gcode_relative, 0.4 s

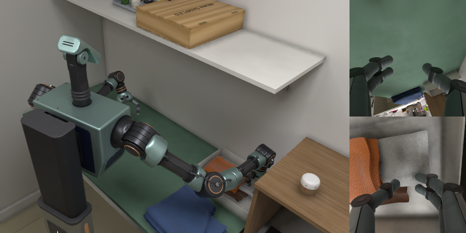R 495 -583 68, 10 8 -99, -34 -93 -11, 25, tips 0 -22 145, 12 20 147, -12 20 147. L 584 186 122, -11 -50 -86, 73 -62 27, 51, tips 0 34 145, 12 -33 147, -12 -34 147. Base. Camera -666 -780 1243, 71 39 -58, 51 -86 4

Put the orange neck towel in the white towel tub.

T1 G91 G1 X6.4 Y17.5 Z5.4 A3.6 B-0.9 C0.7 S34.0
T2 G91 G1 X0.0 Y0.0 Z0.0 A0.0 B0.0 C0.0 S51.1
